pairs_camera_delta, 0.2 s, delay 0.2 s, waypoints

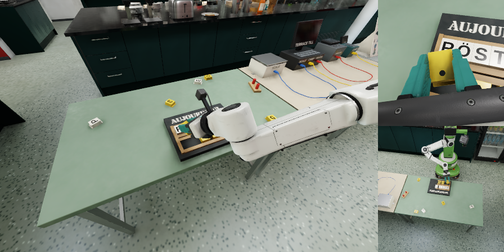R -9 -3 519, -54 4 84, 71 -51 48, 35. Base. Head -29 47. Camera 496, 0 -68 -73

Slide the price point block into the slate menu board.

position x=+59 y=-13 z=+15 rotation rx=+0.0 ry=+5.5 rz=+5.1 grip=-9 | base forward=+0 left=+0 turn_left=+0.0
